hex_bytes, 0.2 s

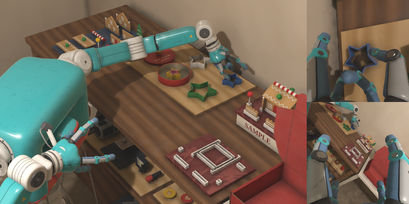R -192 881 1024, 58 28 76, 78 5 -62, 126, tips 0 -73 123, 72 0 123, 0 72 123, -72 0 123. L 279 1144 1767, 50 85 -16, -30 0 -95, 59, tips 0 36 123, 73 0 123, 0 -36 123, 17 0 79. Camera 1204, -2 59 81, 100 3 0

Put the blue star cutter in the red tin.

8008008008008008000008008008008008008008008008008008008007A77F688B7FE8167E1871800800800800800800800800800800800800
